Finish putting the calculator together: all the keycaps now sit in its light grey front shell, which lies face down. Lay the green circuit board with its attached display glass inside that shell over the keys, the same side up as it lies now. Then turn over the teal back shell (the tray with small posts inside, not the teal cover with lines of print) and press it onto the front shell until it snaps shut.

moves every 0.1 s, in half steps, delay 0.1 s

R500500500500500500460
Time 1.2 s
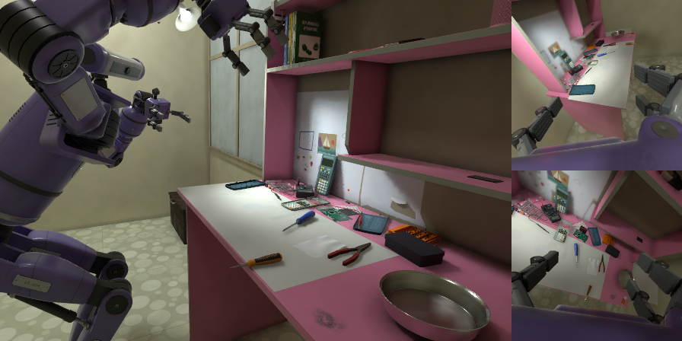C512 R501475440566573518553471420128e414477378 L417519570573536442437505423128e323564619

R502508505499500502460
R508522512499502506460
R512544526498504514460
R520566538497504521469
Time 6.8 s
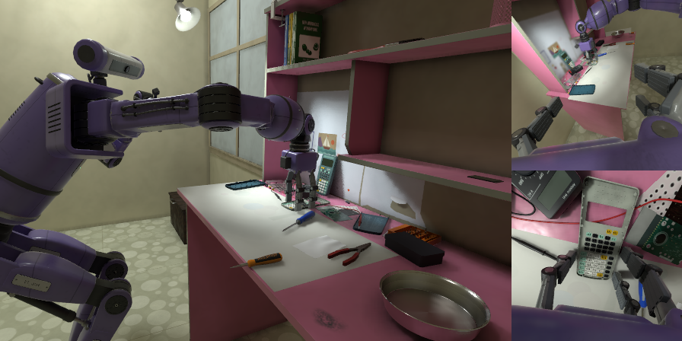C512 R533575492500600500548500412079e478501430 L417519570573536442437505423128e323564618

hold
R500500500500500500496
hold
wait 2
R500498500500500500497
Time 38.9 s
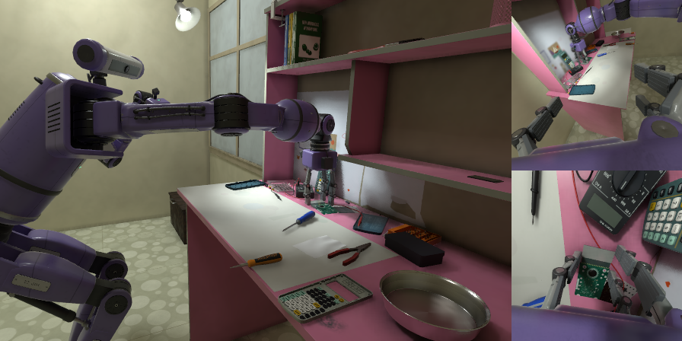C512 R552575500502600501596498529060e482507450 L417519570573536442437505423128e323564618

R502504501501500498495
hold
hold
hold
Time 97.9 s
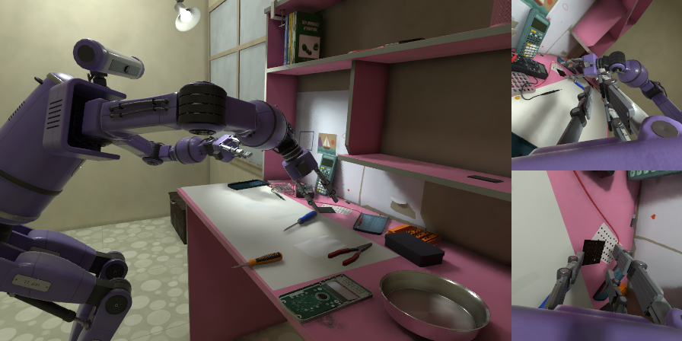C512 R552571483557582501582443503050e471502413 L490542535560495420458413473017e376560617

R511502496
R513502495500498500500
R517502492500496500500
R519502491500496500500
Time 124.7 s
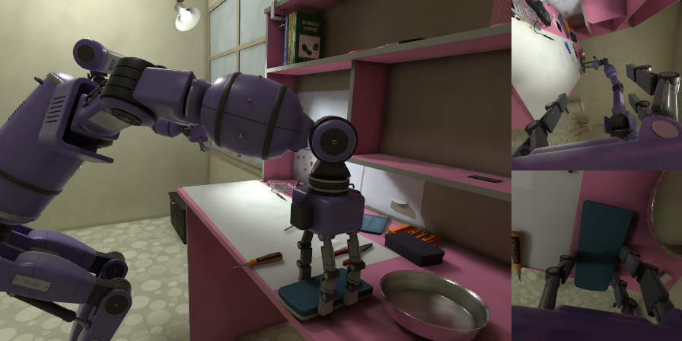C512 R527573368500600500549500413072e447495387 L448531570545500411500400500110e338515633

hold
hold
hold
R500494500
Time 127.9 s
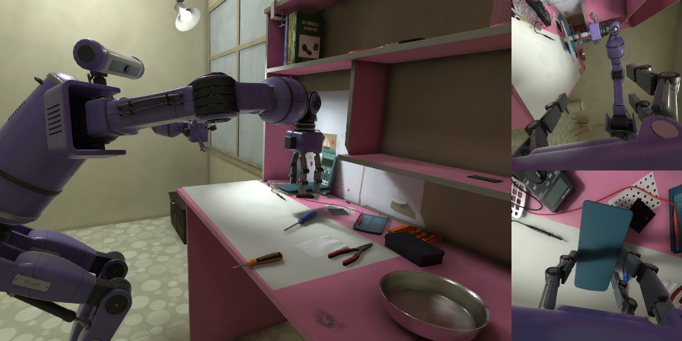C512 R536560487499600499548500412072e476497428 L448531570545500411500400500110e338515633

R522526528
R515520516
R508514506
R504506502
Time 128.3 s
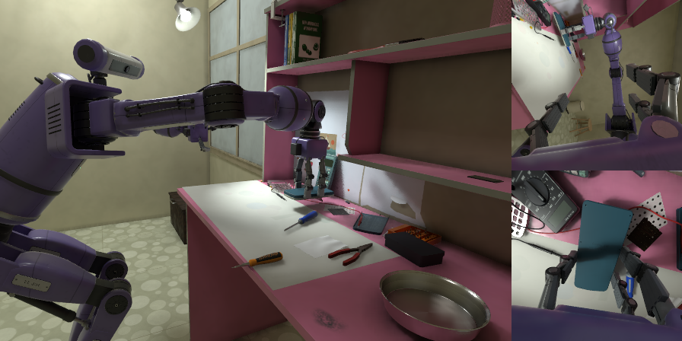C512 R541565494499600500548500412072e479500437 L448531570545500411500400500110e338515633

hold
hold
hold
hold
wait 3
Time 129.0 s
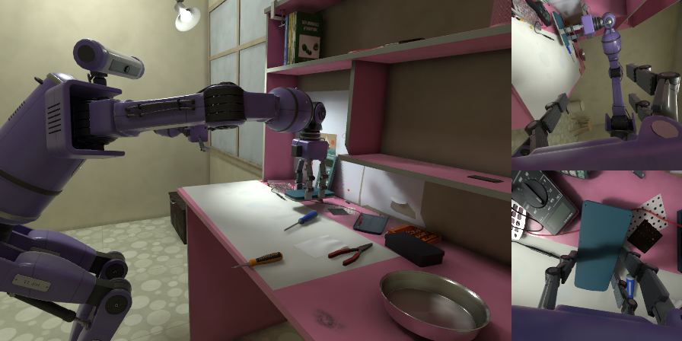C512 R541566494499600500548500412072e480501437 L448531570545500411500400500110e338515633

hold
hold
hold
hold
hold
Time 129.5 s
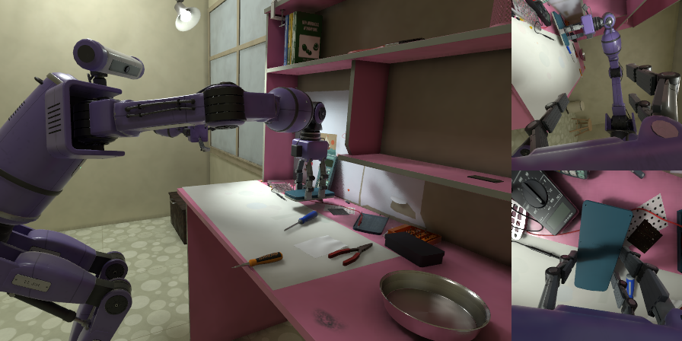C512 R541566494499600500548500412072e480501437 L448531570545500411500400500110e338515633

hold
hold
hold
hold
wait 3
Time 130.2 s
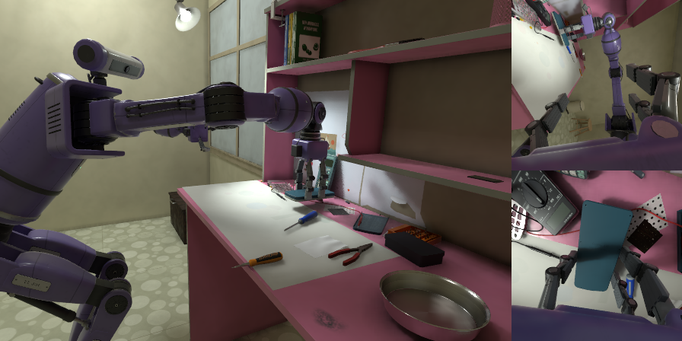C512 R541566494499600500548500412072e480501437 L448531570545500411500400500110e338515633

hold
hold
hold
hold
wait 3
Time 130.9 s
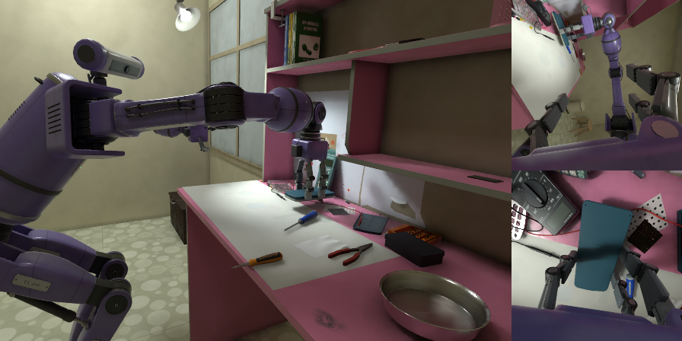C512 R541566494499600500548500412072e480501437 L448531570545500411500400500110e338515633

hold
hold
hold
hold
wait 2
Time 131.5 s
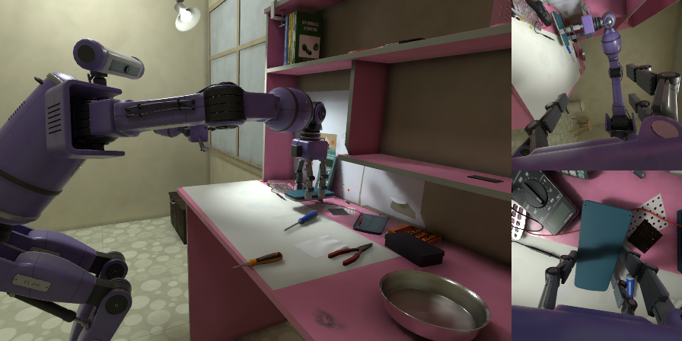C512 R541566494499600500548500412072e480501437 L448531570545500411500400500110e338515633

hold
hold
hold
hold
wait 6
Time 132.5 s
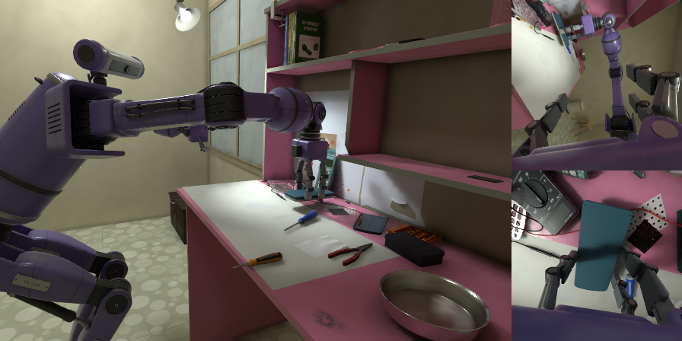C512 R541566494499600500548500412072e480501437 L448531570545500411500400500110e338515633

hold
hold
hold
hold
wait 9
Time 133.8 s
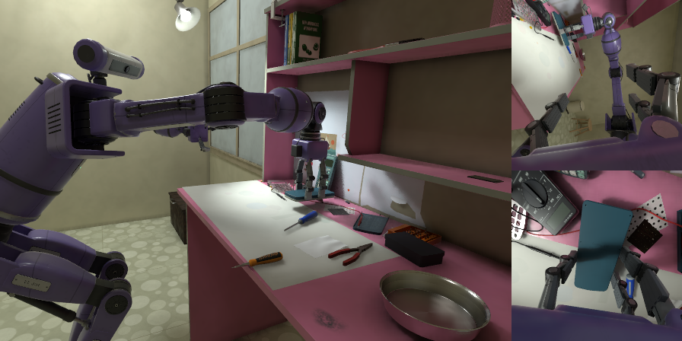C512 R541566494499600500548500412072e480501437 L448531570545500411500400500110e338515633

hold
hold
hold
hold
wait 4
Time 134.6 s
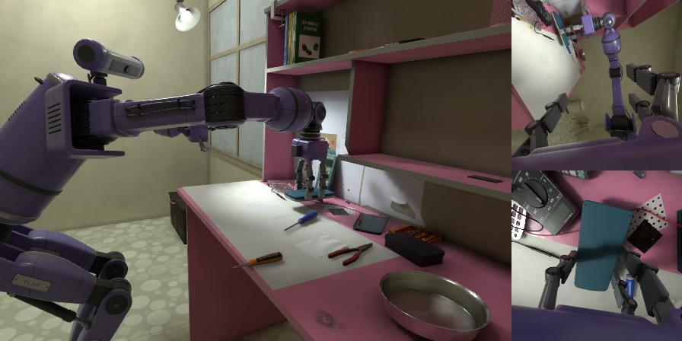C512 R541566494499600500548500412072e480501437 L448531570545500411500400500110e338515633

hold
hold
hold
hold
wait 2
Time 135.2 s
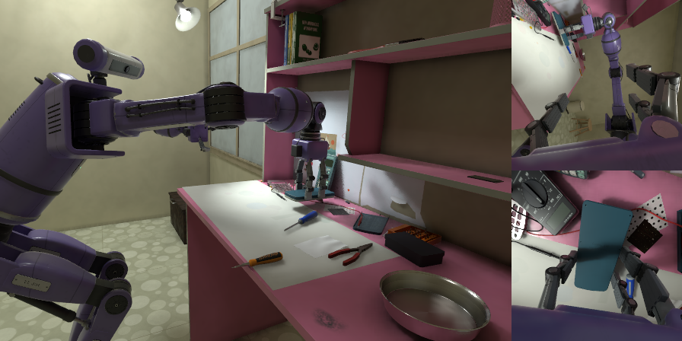C512 R541566494499600500548500412072e480501437 L448531570545500411500400500110e338515633

hold
hold
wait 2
R498504499
R496508498
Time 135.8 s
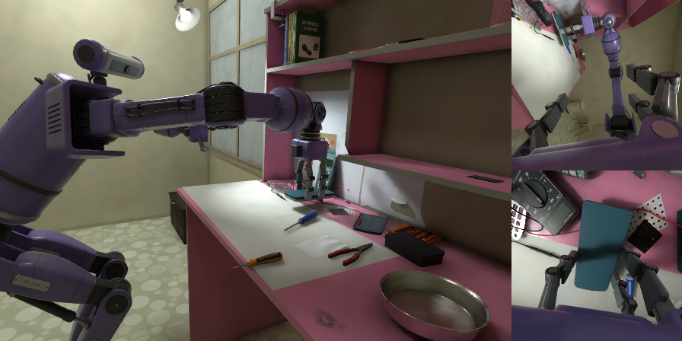C512 R541566494499600500548500412072e480501437 L448531570545500411500400500110e338515633

R493510497
R491512496
R492512494
R490510493
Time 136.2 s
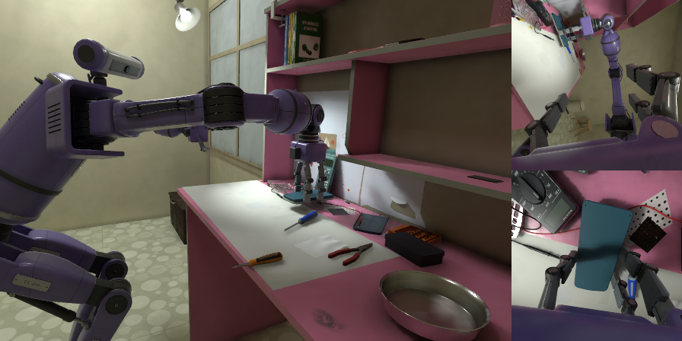C512 R540568493500600500548500412072e479501435 L448531570545500411500400500110e338515633

R490508493
R487506494
R487506494
R489508495
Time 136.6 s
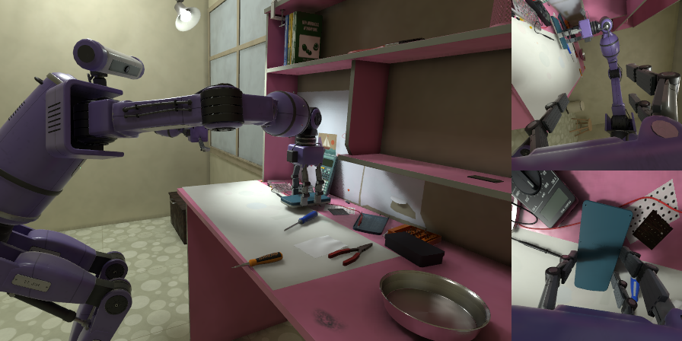C512 R538570492500600500548500412072e478502432 L448531570545500411500400500110e338515633

R490508493
R492508494
R493506497
R493506497
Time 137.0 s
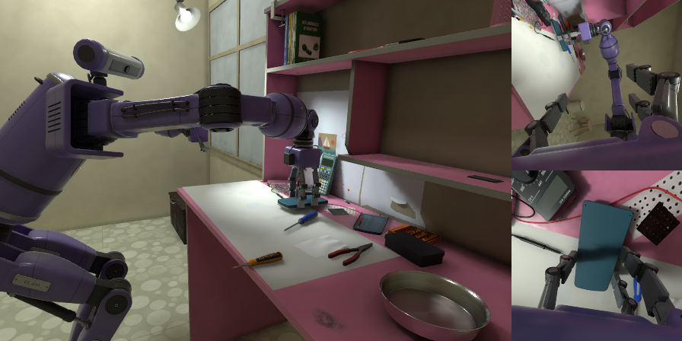C512 R535572491500600500548500412072e478502430 L448531570545500411500400500110e338515633

R493504497
R494504495
R495504496
R497504497
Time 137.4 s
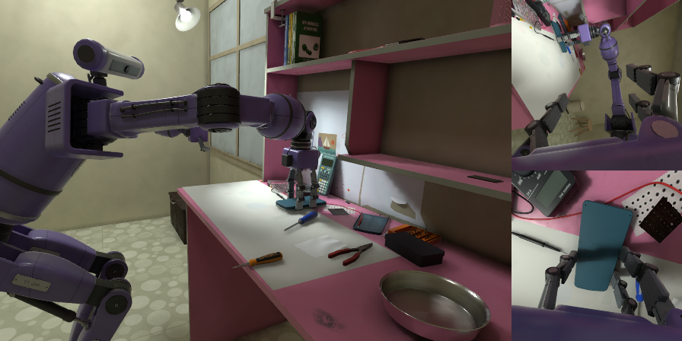C512 R534573490500600500548500412072e477502428 L448531570545500411500400500110e338515633

R496504498
hold
hold
hold
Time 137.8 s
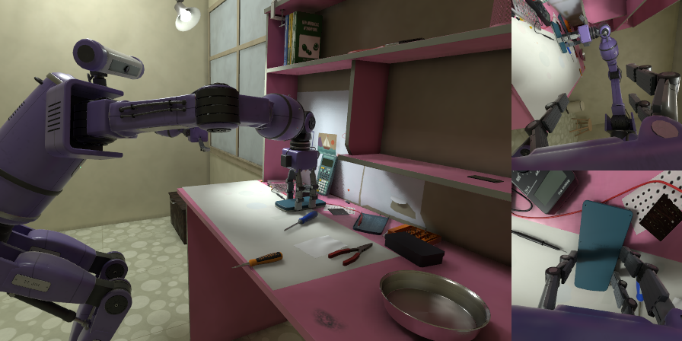C512 R533573489500600500548500412072e477502427 L448531570545500411500400500110e338515633

hold
R499502502500498500500
R499504502
R499504502500500500500
R499502502500500500516
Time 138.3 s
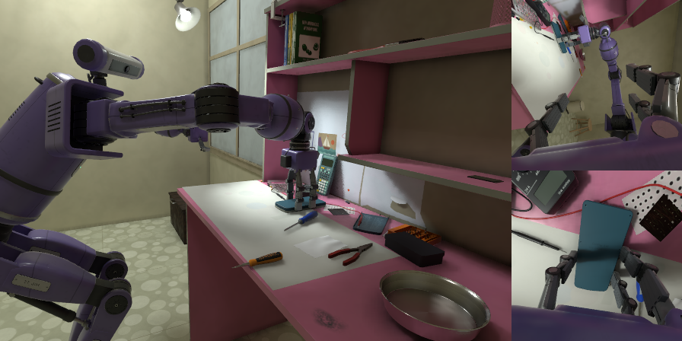C512 R533573490501600501548500412072e477502427 L448531570545500411500400500110e338515633

hold
hold
hold
hold
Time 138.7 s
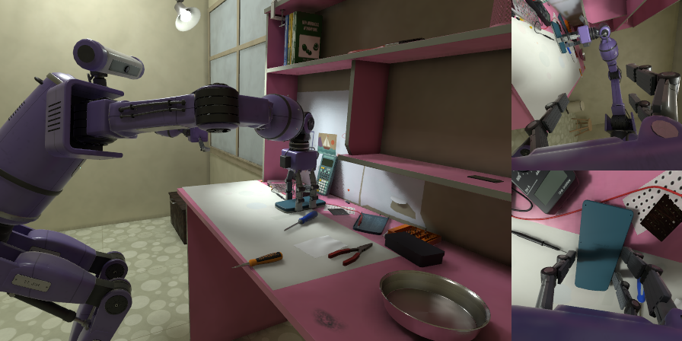C512 R533574490501600501548500412087e477502426 L448531570545500411500400500110e338515633

hold
hold
R502494501
R500486500
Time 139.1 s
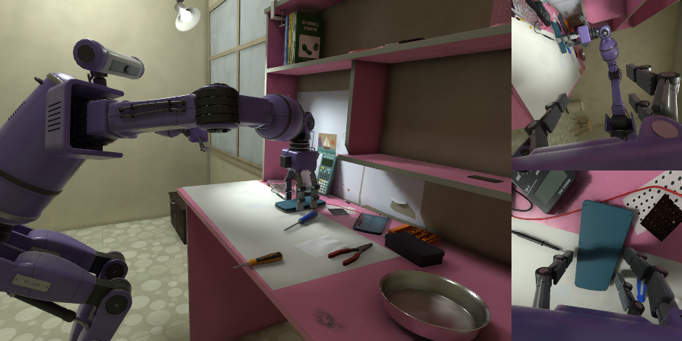C512 R533574490501600501548500412088e477502427 L448531570545500411500400500110e338515633

R498476499
R494466495500500496522
R485452491503502488500
R473438487507504481500e469466444
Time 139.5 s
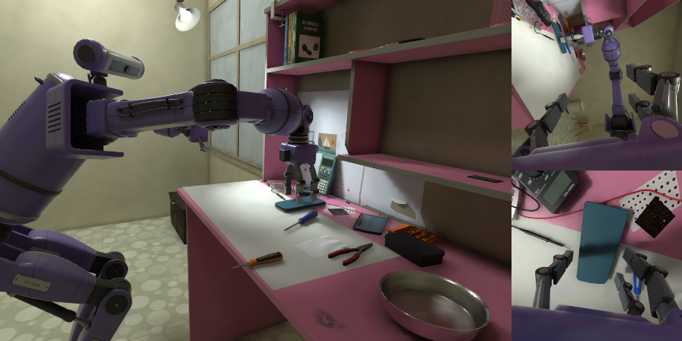C512 R532567489504600501548499412089e476500425 L448531570545500411500400500110e338515633

R464432483507504475500e458464430
R458432481509504471500e451470424
R451438482512506470500
R446442484512506468500
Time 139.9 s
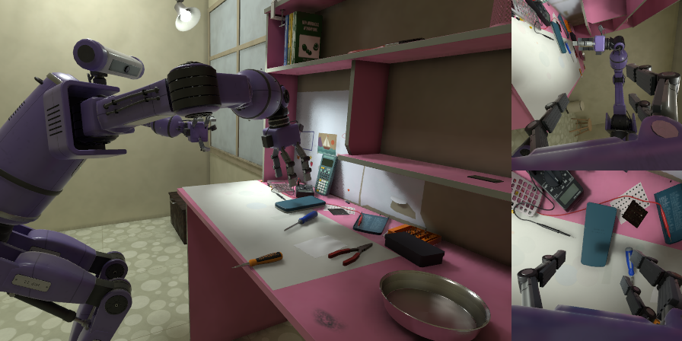C512 R524552485525597507544495410110e467493410 L448531570545500411500400500110e338515633

R444448483510506469500
R446454484509506471500
R459466490507504479500
R474478494506502487500
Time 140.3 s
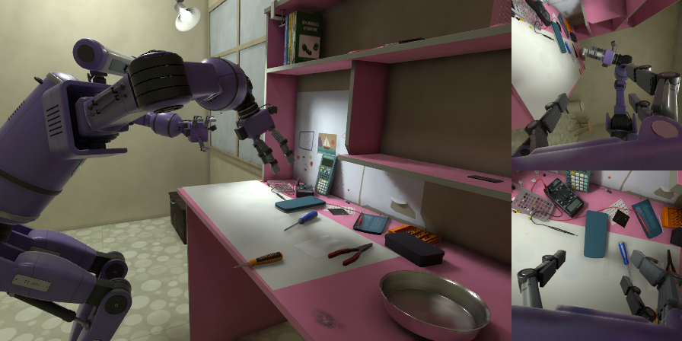C512 R512541482548587512538492408110e455490396 L448531570545500411500400500110e338515633

R490490498503502495500
R498498499
hold
R500500500
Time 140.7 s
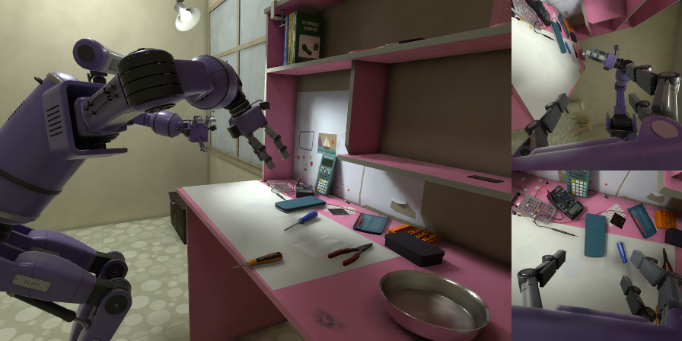C512 R509539481552585513537492407110e451490393 L448531570545500411500400500110e338515633

hold
hold
hold
hold
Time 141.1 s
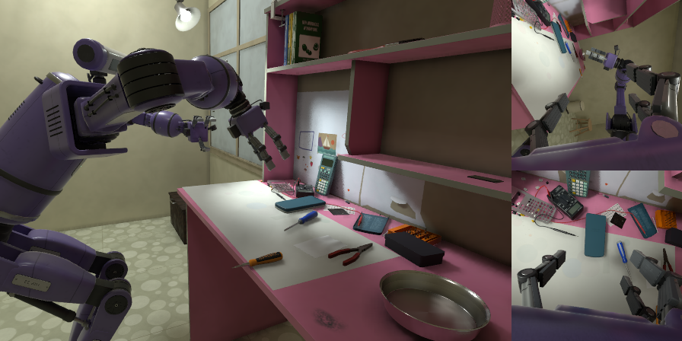C512 R509539481551585513537492407110e451490393 L448531570545500411500400500110e338515633

hold
hold
hold
hold
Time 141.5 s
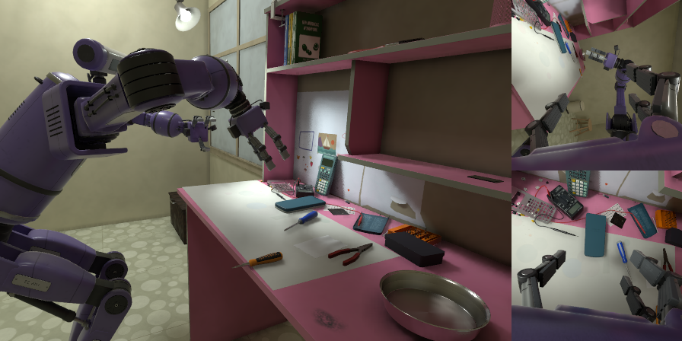C512 R509539481551585513537492407110e451490393 L448531570545500411500400500110e338515633

hold
hold
hold
hold
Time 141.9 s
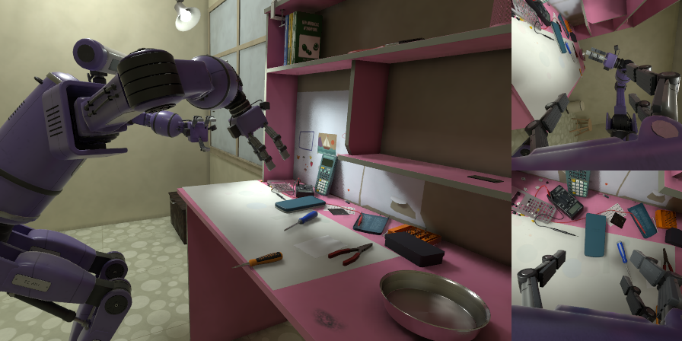C512 R509539481551585513537492407110e451490393 L448531570545500411500400500110e338515633

hold
hold
hold
hold
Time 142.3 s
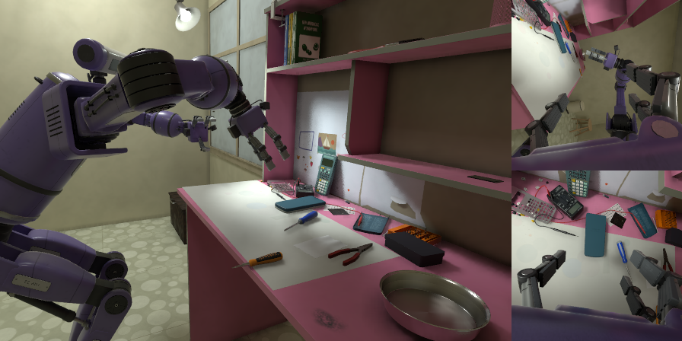C512 R509539481551585513537492407110e451490393 L448531570545500411500400500110e338515633

hold
hold
hold
hold
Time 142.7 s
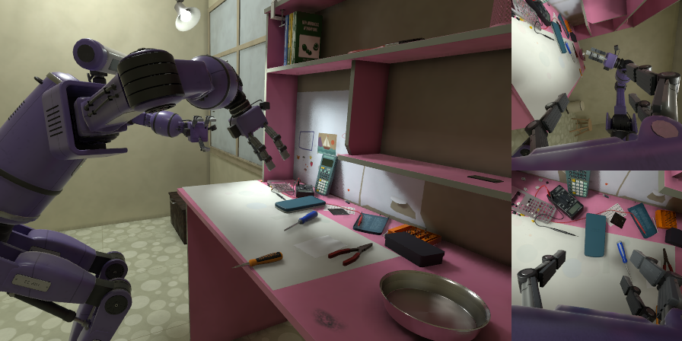C512 R509539481551585513537492407110e451490393 L448531570545500411500400500110e338515633

hold
hold
hold
hold
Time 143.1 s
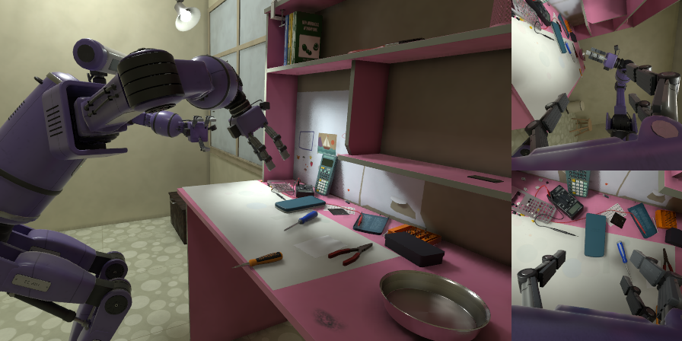C512 R509539481551585513537492407110e451490393 L448531570545500411500400500110e338515633

hold
hold
hold
hold
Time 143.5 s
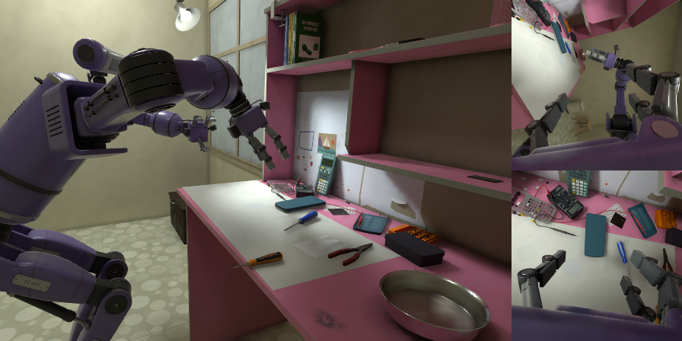C512 R509539481551585513537492407110e451490393 L448531570545500411500400500110e338515633

hold
hold
hold
hold
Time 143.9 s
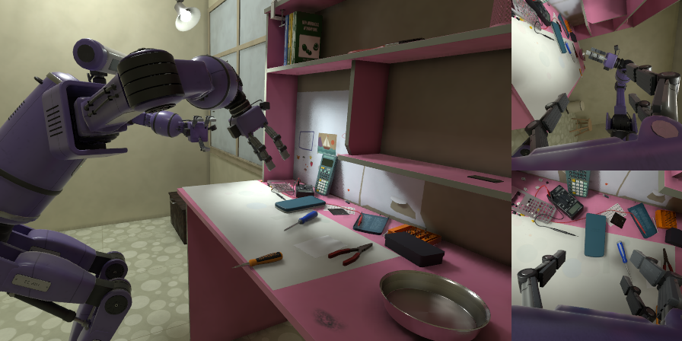C512 R509539481551585513537492407110e451490393 L448531570545500411500400500110e338515633

hold
hold
hold
hold
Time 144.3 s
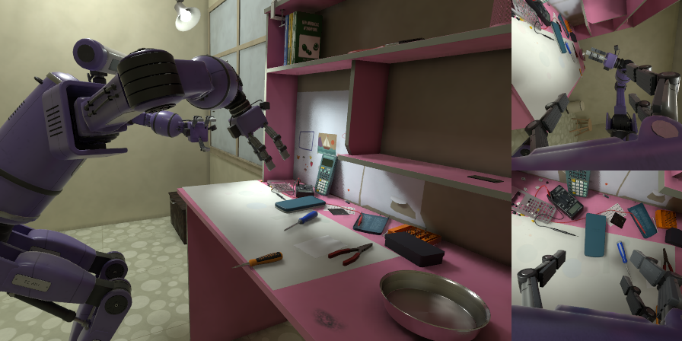C512 R509539481551585513537492407110e451490393 L448531570545500411500400500110e338515633

hold
hold
hold
hold
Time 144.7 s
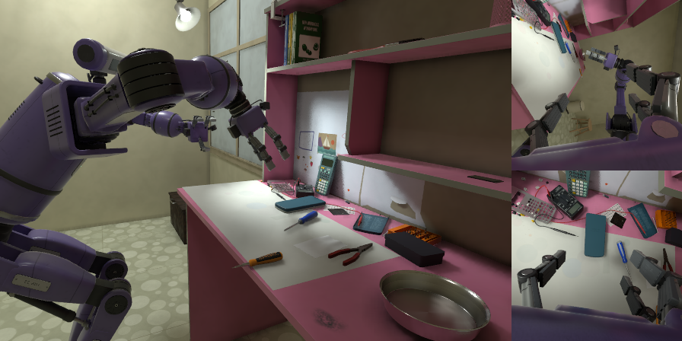C512 R509539481551585513537492407110e451490393 L448531570545500411500400500110e338515633

hold
hold
hold
hold
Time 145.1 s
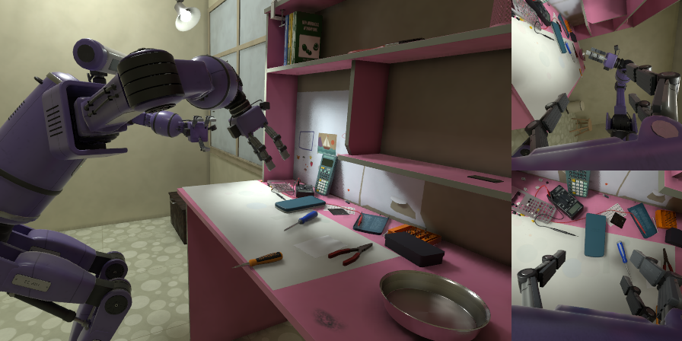C512 R509539481551585513537492407110e451490393 L448531570545500411500400500110e338515633

hold
hold
hold
hold
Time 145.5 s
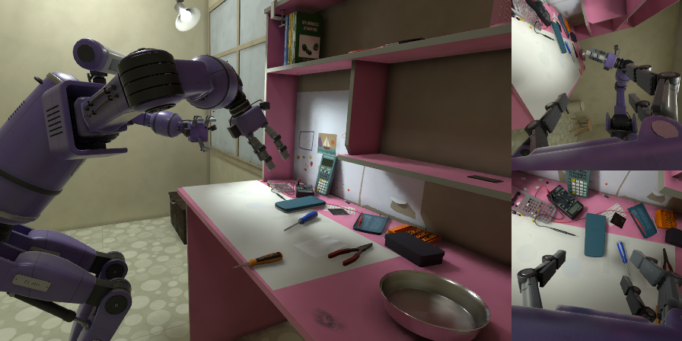C512 R509539481551585513537492407110e451490393 L448531570545500411500400500110e338515633

hold
hold
hold
hold
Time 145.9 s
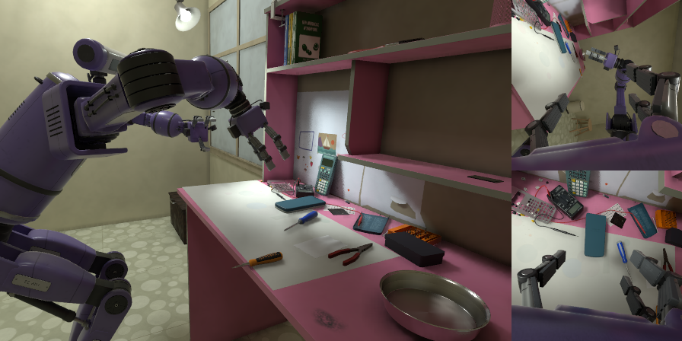C512 R509539481551585513537492407110e451490393 L448531570545500411500400500110e338515633

hold
hold
hold
hold
